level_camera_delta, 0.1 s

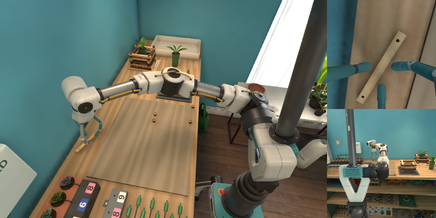R -327 691 490, -10 99 2, 87 10 -49, 39, tips 0 -26 199, 22 13 200, -22 13 200. Base. Camera 721, 2 71 70, 100 -3 0

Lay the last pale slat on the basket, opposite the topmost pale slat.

R499513496500500500501t500500500i500500500m500500500 B500500500
